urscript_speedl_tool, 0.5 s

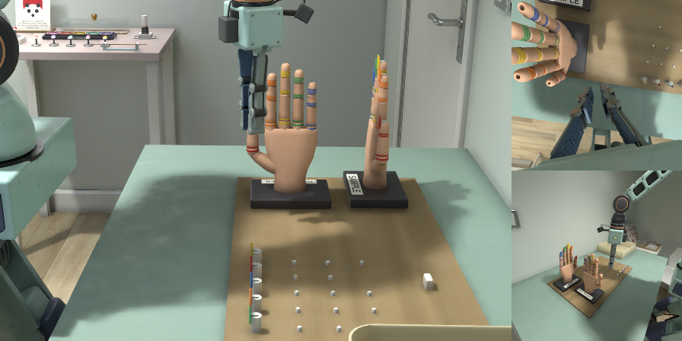R -4 360 1187, 0 100 1, 41 1 -91, 16. Base. Camera 546, 0 35 94, 100 0 0

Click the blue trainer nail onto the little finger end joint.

speedl(in_tool([-0.066, 0.140, 0.055, 0.00, 0.00, -0.72]), a=5)
rq_move(225)
set_base([0.000, 0.000, 0.000])
